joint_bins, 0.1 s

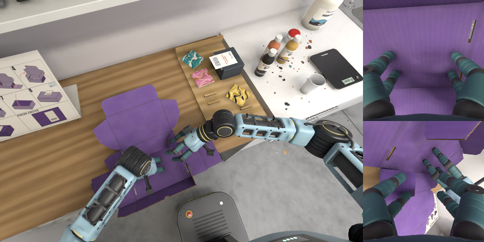R joints 57 22 -76 94 81 -48 -75, 434 123 983, 1 74 -67, -71 48 52, 51, tips 19 -35 131, 19 32 131, -19 32 131, -19 -31 130. L joints 36 58 -54 117 61 -90 -38, 396 241 916, 0 0 -100, -4 100 0, 89, tips 18 52 131, 19 -54 131, -19 -51 131, -19 52 131. Torso joints 786. Base. Camera 275 148 1638, 37 -12 -92, -29 -96 1

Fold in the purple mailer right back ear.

136 122 122 126 112 120 156 72 128 132 128 128 124 128 128 124 128 128 131 128 128 128 128 128 128 128 128 196 130 129 128 128 128 128 128 128 128 128 128 128 128 128 128 128
